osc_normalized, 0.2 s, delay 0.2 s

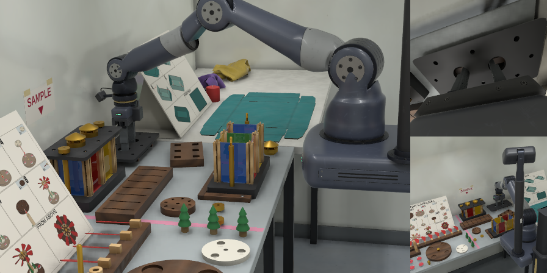R 687 -126 23, -1 0 -100, 1 -100 0, 48. Base. Camera 36 1616 620, 23 -93 -30, -97 -23 -3

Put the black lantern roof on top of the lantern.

[-0.013, 0.003, 0.125, 0.000, 0.000, 0.000, 0.32, 0.000, 0.000, 0.000]
